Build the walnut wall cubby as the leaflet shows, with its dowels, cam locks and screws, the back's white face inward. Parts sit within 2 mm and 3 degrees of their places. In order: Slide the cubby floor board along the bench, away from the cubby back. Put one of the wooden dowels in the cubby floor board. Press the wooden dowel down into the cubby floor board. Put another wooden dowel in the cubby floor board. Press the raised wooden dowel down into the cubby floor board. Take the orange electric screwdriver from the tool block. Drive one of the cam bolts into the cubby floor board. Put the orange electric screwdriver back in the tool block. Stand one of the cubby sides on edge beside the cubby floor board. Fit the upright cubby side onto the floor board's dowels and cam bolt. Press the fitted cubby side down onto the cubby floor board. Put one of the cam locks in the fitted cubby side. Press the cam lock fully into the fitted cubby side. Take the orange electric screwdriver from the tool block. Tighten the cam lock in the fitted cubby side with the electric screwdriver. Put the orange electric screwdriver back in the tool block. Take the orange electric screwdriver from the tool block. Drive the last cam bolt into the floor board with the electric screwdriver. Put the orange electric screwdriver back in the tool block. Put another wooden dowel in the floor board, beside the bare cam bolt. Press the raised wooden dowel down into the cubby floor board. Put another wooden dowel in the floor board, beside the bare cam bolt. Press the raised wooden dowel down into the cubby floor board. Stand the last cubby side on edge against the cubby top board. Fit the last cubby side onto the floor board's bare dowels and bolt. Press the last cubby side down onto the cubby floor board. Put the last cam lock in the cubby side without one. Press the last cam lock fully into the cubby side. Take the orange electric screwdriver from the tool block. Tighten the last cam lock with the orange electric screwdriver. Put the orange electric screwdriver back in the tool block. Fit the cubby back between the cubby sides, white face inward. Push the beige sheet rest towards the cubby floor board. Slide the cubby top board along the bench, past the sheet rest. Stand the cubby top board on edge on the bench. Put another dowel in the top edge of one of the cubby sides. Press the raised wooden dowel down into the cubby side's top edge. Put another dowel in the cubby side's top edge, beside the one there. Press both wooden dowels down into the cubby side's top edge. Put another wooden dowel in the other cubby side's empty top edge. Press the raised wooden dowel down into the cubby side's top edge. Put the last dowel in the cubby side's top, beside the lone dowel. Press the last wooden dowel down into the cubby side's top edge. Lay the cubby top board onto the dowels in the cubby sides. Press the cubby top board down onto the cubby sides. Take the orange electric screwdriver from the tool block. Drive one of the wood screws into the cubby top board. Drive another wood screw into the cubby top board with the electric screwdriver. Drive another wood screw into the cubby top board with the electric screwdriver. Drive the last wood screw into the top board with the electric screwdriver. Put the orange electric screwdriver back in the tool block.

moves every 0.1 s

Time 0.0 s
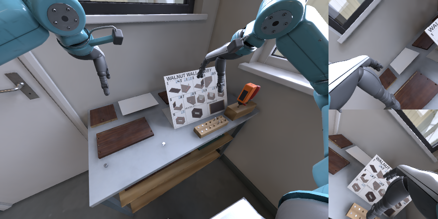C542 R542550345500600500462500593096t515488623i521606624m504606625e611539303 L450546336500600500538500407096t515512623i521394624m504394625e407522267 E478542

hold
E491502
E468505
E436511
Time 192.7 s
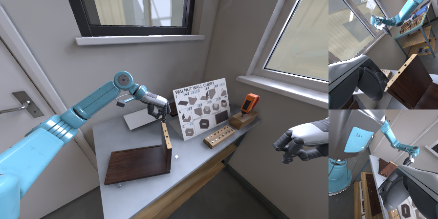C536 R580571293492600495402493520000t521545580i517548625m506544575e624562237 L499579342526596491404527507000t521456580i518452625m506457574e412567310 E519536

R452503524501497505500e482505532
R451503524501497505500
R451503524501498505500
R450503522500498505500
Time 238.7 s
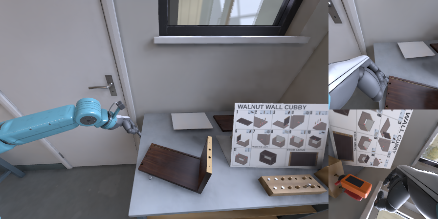C536 R668565300589545503497500600013t518528606i517567608m506543574e632536203 L471595335566574483520462410000t521456580i517452625m506457574e380557285 E519536

E491498
E470492
E439485
E406476
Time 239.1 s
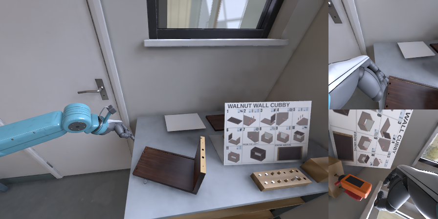C534 R659565317589545512486500599013t518528606i517567608m506543574e634536217 L460595331567574490529462412000t521456580i517452625m506457574e374558272 E513534

E378470
E360465
E352463
E356464
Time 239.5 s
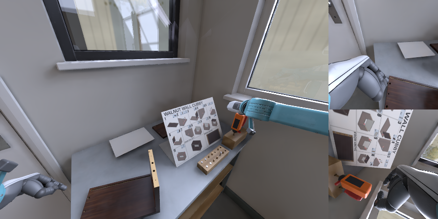C526 R587568388568545558435500576013t518528606i517567608m506543574e620539289 L411598293562574528572462442000t521456580i517452625m506457574e371561197 E481526

E371467
E397474
E431482
hold
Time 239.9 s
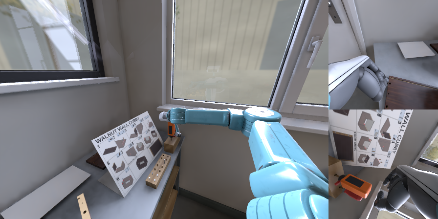C519 R502571409533545583407500537013t518528606i517567608m506543574e577542338 L391601242541574554591462482000t521456580i517452625m506457574e401564139 E453519

hold
hold
hold
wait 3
Rt500499501i500501502m500500501
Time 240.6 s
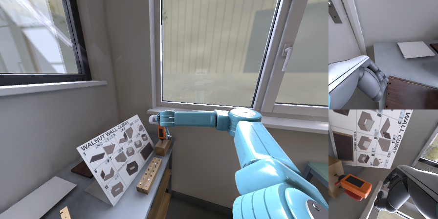C518 R492572409529545585405500532013t518528606i517567608m506543574e571543342 L390602237539574556592462487000t521456580i517452625m506457574e406564134 E449518

Rt500493509i499508511m499501510
Rt500480517i500522517m498514535
Rt499469515i503531513m498537546
Rt500469507i503525505m499557537
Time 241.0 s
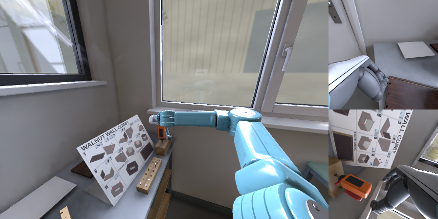C518 R492572409529545585405500532064t517502624i518596626m504566618e571543342 L390602237539574556592462487000t521456580i517452625m506457574e406564134 E449518

Rt498480501i504515500m500543516
Rt498490499m500526502
Ri502502499m500512499
hold
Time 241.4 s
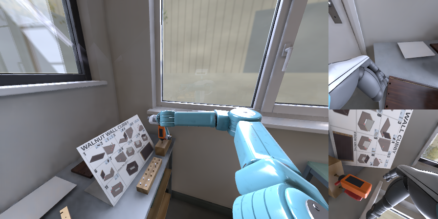C518 R492572409529545585405500532096t516488623i521603625m504604625e571543342 L390602237539574556592462487000t521456580i517452625m506457574e406564134 E449518

R500505500t500505501i500495500m500492500
R499515500t500511501i500491500m500488500
R498528500t500516501i500492499m500488500
R498539501500499500500t499513500i500495498m500489500
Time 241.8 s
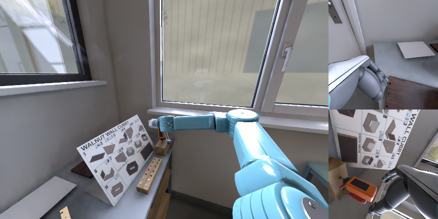C518 R492580409529545585405500532076t516501624i521592626m504593625e570544342 L390602237539574556592462487000t521456580i517452625m506457574e406564134 E449518

R498542502t499505500i500493499m500495500
R500535505t500505500i500495500m500495500
R501523507t500506500i500497500m500499499
R502512507t501521499i500490500m500494499
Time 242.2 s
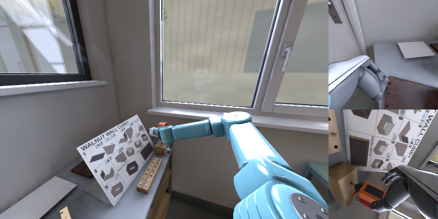C518 R492592411528545585405500531063t515509624i521586625m504587625e567546343 L390602237539574556592462487000t521456580i517452625m506457574e406564134 E449518

R502505505t500503500i500498500m500499500
Rt500496500i500501500
hold
R500500500
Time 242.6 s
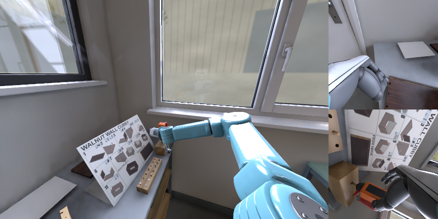C518 R492593412528545585405500531060t515510624i521585625m504586625e567547343 L390602237539574556592462487000t521456580i517452625m506457574e406564134 E449518

Rt500498500
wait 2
R500503506499500500500
R501506512499500499500
R504509516
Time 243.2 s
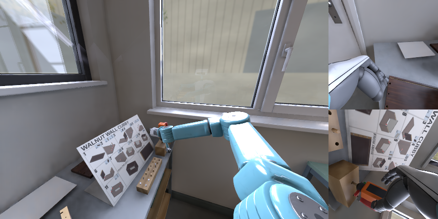C518 R492595415528545585405501531062t515509624i521585625m504586625e566547344 L390602237539574556592462487000t521456580i517452625m506457574e406564134 E449518

R505510517
R506509516
R505506513
R503503507
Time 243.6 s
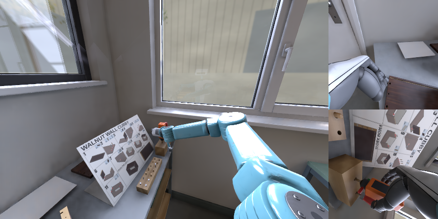C518 R494598421528545585405501531062t515509624i521585625m504586625e564548344 L390602237539574556592462487000t521456580i517452625m506457574e406564134 E449518

hold
hold
Rt500503500i500497500m500497500
Rt500505500i500495500m500495500
Rt500505500i500495500m500495500
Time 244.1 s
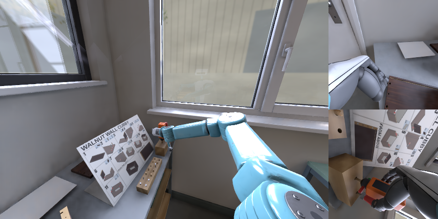C518 R495598422528545585405501531057t515511624i521583625m504583625e564548344 L390602237539574556592462487000t521456580i517452625m506457574e406564134 E449518

Rt500504500i500495500m500495500
Rt500504500i500495500m500495500
Rt500504500i500495500m500495500
Rt500504500i500495500m500495500
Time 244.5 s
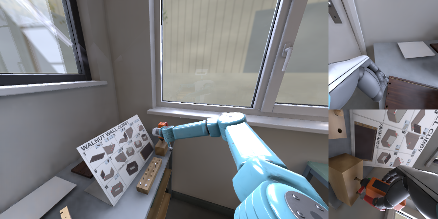C518 R495598422528545585405501531045t515516624i521576625m504576625e564548344 L390602237539574556592462487000t521456580i517452625m506457574e406564134 E449518

Rt500504500i500495500m500495500
Rt500504500i500495500m500495500
Rt499500500i500495500m500495500
Rt500509499i500494499m500498499
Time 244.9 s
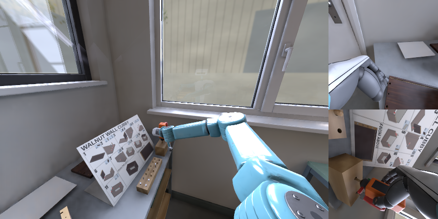C518 R494598422528545585405501531039t515517625i521572626m504572626e564548344 L390602237539574556592462487000t521456580i517452625m506457574e406564134 E449518

Rt502529492i500483495m500492497
Rt505547481i499472489m500486494
Rt506550477i499469487m500484494
Rt506550476i499466486m501482493
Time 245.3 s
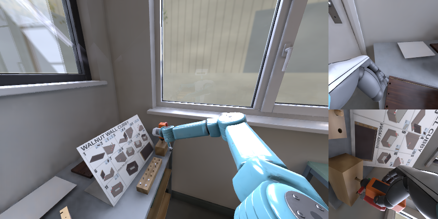C518 R495598422528545585405501531035t515521624i520571625m504571625e564548344 L390602237539574556592462487000t521456580i517452625m506457574e406564134 E449518

hold
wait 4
R500501500
hold
R501502501
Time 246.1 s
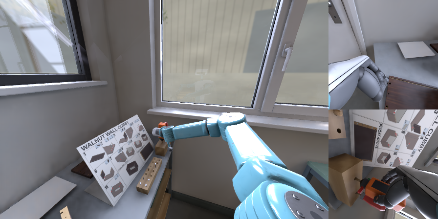C518 R494598422528545585405501531035t515521624i522571625m505571625e564548344 L390602237539574556592462487000t521456580i517452625m506457574e406564134 E449518

hold
hold
hold
Rt499514499i499488500m499488501
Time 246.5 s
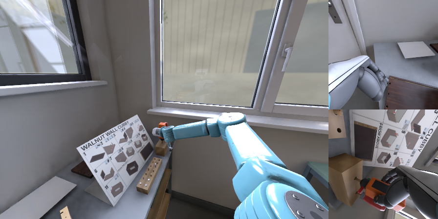C518 R494598422528545585405501531035t515521624i522571625m505571625e564548344 L390602237539574556592462487000t521456580i517452625m506457574e406564134 E449518

Rt499516500i499488501m499486502
hold
R502502501i500489499m500488499
Ri500490499
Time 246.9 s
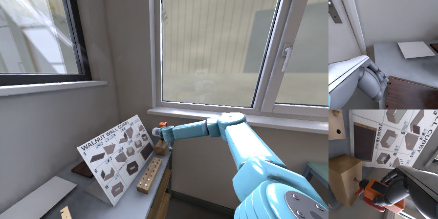C518 R494598422528545585405501531037t514517627i521569628m504569630e564548345 L390602237539573556592462487000t521456580i517452625m506457574e406564134 E449518

Rt499519498m500488498
Rt499518499m500488499
hold
hold
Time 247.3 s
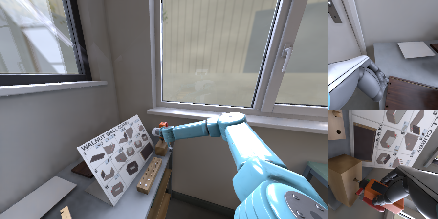C518 R494598422527545585405501531037t514517628i522569629m503568631e564548345 L390602237539573556592462487000t521456580i517452625m506457574e406564134 E449518

hold
hold
R503495502
R502486502
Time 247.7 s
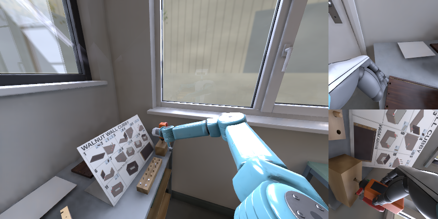C518 R494598421528545585405501531037t515517628i522569629m503568632e565548344 L391602237539573556592462487000t521456580i517452625m506457574e406564134 E449518

R501476502
R499468500
R499466499
R499468499
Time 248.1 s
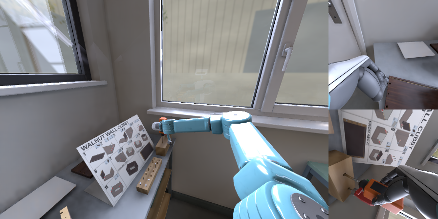C518 R494588422528545585405501531037t516517628i522569629m503568632e567546343 L390601237539574556592462487000t521456580i517452625m506457574e406564134 E449518

R500475500
R501481501
R501490501
hold
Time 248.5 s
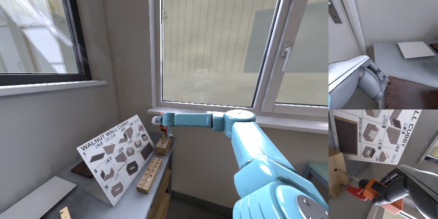C518 R495579422528545585405501531037t516517628i522569629m503568632e568544343 L390602237539574556592462487000t521456580i517452625m506457574e406564134 E449518

hold
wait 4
R500498499
hold
hold
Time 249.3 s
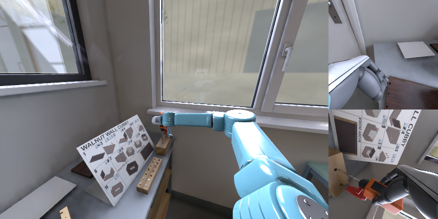C518 R495578422528545585405501531037t516517628i522569629m503568632e568544343 L390602237539574556592462487000t521456580i517452625m506457574e406564134 E449518

hold
E502502
E518514
E547535
E581560
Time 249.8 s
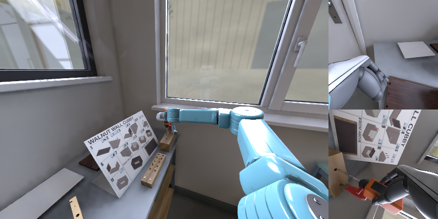C520 R502578422531545583406501535037t516517628i522569629m503568632e572544340 L391601241541574554591462483000t521456580i517452625m506457574e402563138 E452520

E608579
E619587
E611581
E586562
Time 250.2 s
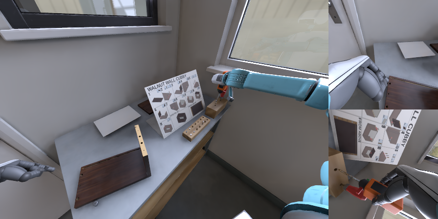C541 R596570399568545558435501576037t516517628i522569629m503568632e618536293 L411593294562574528572462441000t521456580i517452625m506457574e371555199 E481541

hold
hold
hold
hold
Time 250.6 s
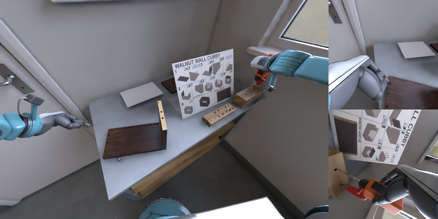C548 R624567381577545545449501586037t516517628i522569629m503568632e627533273 L424590310566574517560462430000t521456580i517452625m506457574e367553223 E491548

hold
hold
hold
R493498492498502502500 L507505503501503500500
R486495483496503505500 L516511506502507501500
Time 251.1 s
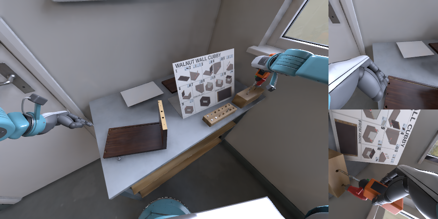C548 R622567379577548543451502587037t516517628i522569629m503568632e627533273 L426592311566574515558463428000t521456580i517452625m506457574e368554224 E491548

R477492473494505509500 L526518510504511502500
R471490465492506512500 L534523512505513502500
R466490460491507513500 L541525513506515502500
R465490460490508513500e499492497 L545524512507515503500
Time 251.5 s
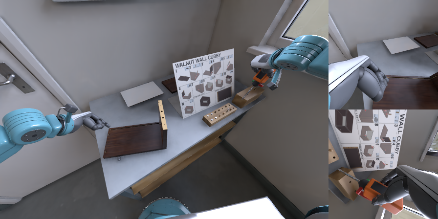C548 R610564364570564530458504591037t516517628i522569629m503568632e629532269 L441601316566575507543470415000t521456580i517452625m506457574e373566233 E491548

R465491462489509514500e498489502 L547521510508515503500
R465492466489509515500e496488505 L548519508508514502500
R465495470489508515500e494487508 L549517506507513502500
R466496474489508515500 L550515505508513502500
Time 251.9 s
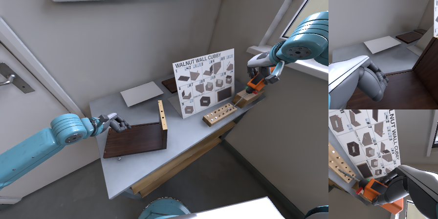C548 R595562349557581511467510594037t515517628i522569629m503568632e628528270 L461609319564577502526481405000t521456580i517452625m506457574e382578244 E491548

R467496477489509515500 L551511504508512502500
R467497479489509515500 L551509502508511502500
R467498480490508515500 L548507500508510501500e527516518
R467499480490508515500 L544506498508509501500
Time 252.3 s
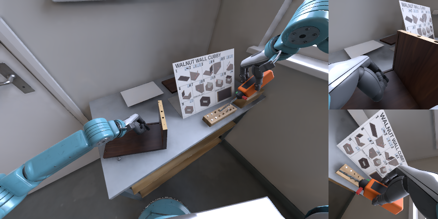C548 R581562339539592492475518595037t515517628i522569629m503568632e625524274 L482613320562578501510493401000t521456580i517452625m506457574e394587252 E491548

R468499480489508515500 L533508496505506501500
R468501481489508515500 L523512495502503500500
R469508483489509515500 L512512496
R469517485489509514500 L507508497
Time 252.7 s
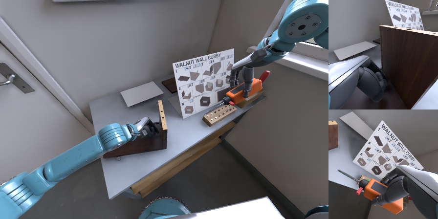C548 R567565331517595474482529594037t515517628i522569629m503568632e623522278 L491617319562579501506496400000t521456580i517452625m506457574e401592255 E491548

R472530490490508514500e497503506
R474542495491507513500
R478549499492506512500
R481552501493505510500
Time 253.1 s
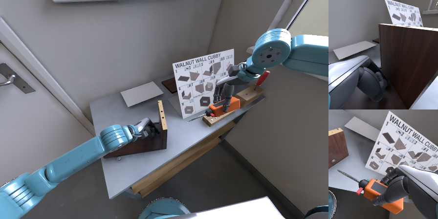C548 R556583328497592461485538591037t514517628i522569629m503568632e621526282 L491618319562579501506496400000t521456580i517452625m506457574e402593254 E491548

R484553503494505510500
R484553503494505510500
R484552503495505509500e492515513
R483548503495505508500e489514515
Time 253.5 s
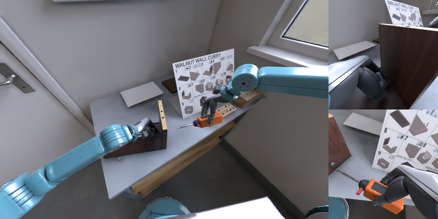C548 R549602329484587454486544589037t514517628i522569629m503568632e618533287 L491618319562579501506496400000t521456580i517452625m506457574e402593254 E491548

R481534501497504506500e490511513
R479519499498502504500e490507512
R483507498e492502509
R489502499e494500506
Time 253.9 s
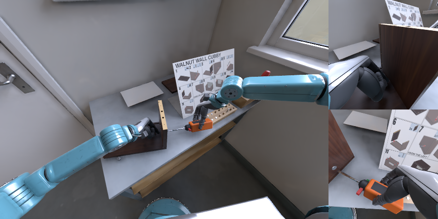C548 R541612328477584451487547587037t514517628i522569629m503568632e614536292 L491618319562579501506496400000t521456580i517452625m506457574e402593254 E491548

hold
R498499500
hold
R500499500
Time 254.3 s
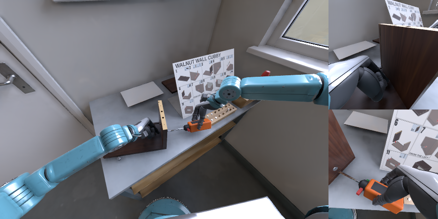C548 R540612328477584451487547587037t514517628i522569629m503568632e613536293 L491618319562579501506496400000t521456580i517452625m506457574e402593254 E491548

hold
hold
hold
R498499499500501499500 L502503498
R497499498501502498500 L503506497501500500500
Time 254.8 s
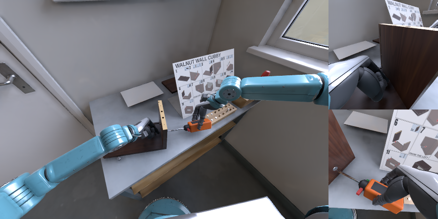C548 R540612328477584452487547587037t514517628i522569629m503568632e613536293 L491618318562579501506496400000t521456580i517452625m506457574e402593254 E491548

R496499498501502498500 L503508497
R496499498500502498500 L503508497
R496499498500501498500 L502508498
R495500499 L501510498
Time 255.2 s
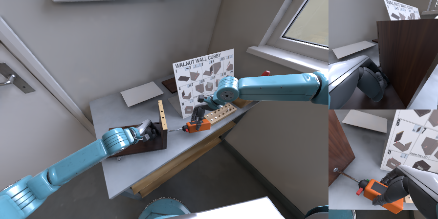C548 R538612327478586453491546588037t514517628i522569629m503568632e611535294 L492620318562578502506498400000t521456580i517453624m506457574e403594253 E491548

R496500499
R496499500
R495499499 Li499497501
R494499499 Li499496501
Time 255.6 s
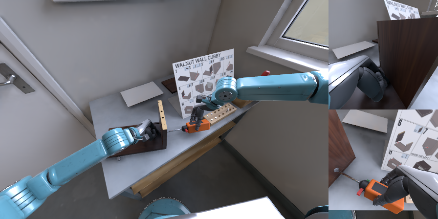C548 R537613327479586453491546588037t512517628i522569629m503569632e610535295 L492620318562578503506498400000t521456580i518454624m506457574e403594253 E491548

R494499499 L502509497
R493498499 L503509497
R492498499 L504509497
R492498498 L505509498i499493502
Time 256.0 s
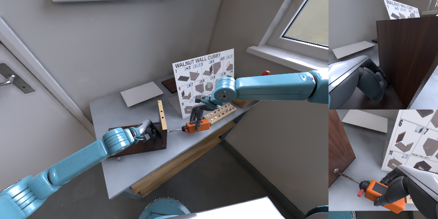C548 R536613327479586453492546588037t510517627i522569629m502569632e610535296 L492620318562578503506498400000t521457580i518456623m506457574e403594253 E491548

R491499498 L505509498i499492503
R491499498 L506508498i498490503
R491499498 L507508498
R491499497
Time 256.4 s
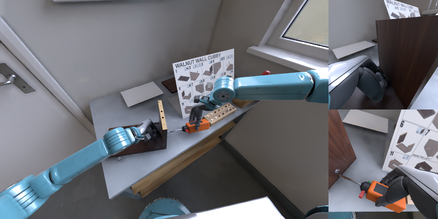C548 R535613327480586453492546588036t505518627i522569629m502570632e609535296 L493621319562579503507498400000t521457581i518457623m506457574e404595253 E491548

L508508497i498489503
R493499498
Li498488504
Li498487504
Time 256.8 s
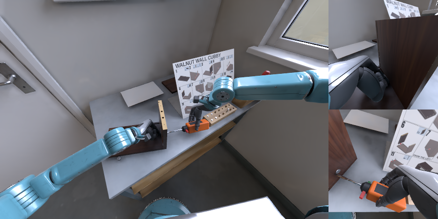C548 R535613327480586453492546588036t504518627i522568629m502570632e609535297 L493621319562579503507498400000t521457581i518457623m506457574e404595253 E491548

hold
hold
Li498486504
hold
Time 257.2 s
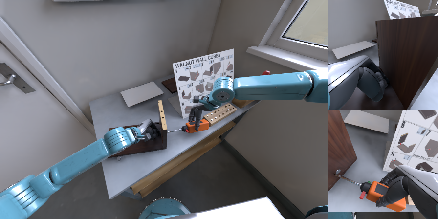C548 R535613327480586453492546588036t504518627i522568629m502570633e609535297 L493621319562579503507498400000t521456580i518456623m506457574e404595253 E491548

Li498485504
Li497484504
hold
Li498485504
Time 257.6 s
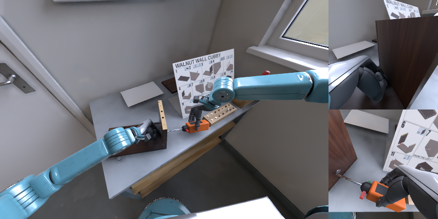C548 R535613327480586453492546588036t504518627i522568629m502570633e609535297 L493620319562579502507498400000t521456580i518456623m506457574e404595254 E491548

hold
R496499499 L507508498i498484504
R499499499 L505508498
R503499500 L504508498
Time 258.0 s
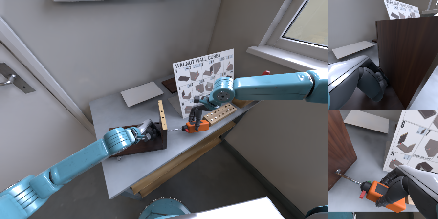C548 R535612327479586453491546588036t505518627i522568629m502570633e609536296 L493620318562579502507498400000t521456580i518455623m506457574e404595253 E491548

R505499501 L502508498i497483504
R507499502 L500507498
R508500502 L499507498i497483504
R507500502 L498507499i497482504
